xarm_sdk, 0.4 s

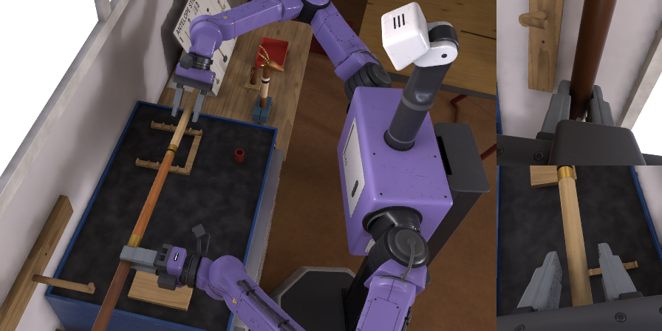R 543 -163 237, 22 64 -73, 97 -21 10, 43. L 629 244 231, 98 -20 -2, 2 0 100, 22. Base. Camera 428 750 1237, -4 -60 -80, -100 -1 6
right.set_servo_cartesian([542.8, -163.0, 237.4, 172.0, -42.2, 83.3])
right.set_gripper_position(393)
left.set_servo_cartesian([628.7, 243.5, 230.6, 90.9, 0.2, 78.6])
left.set_gripper_position(203)
base.move(0.0, 0.0, 0.0)

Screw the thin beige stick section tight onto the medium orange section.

right.set_servo_cartesian([523.6, -244.5, 231.9, 147.9, -55.5, 109.3])
left.set_servo_cartesian([628.5, 243.7, 231.6, 90.7, 0.2, 78.7])
left.set_gripper_position(3)
base.move(-0.1, 0.0, 0.0)
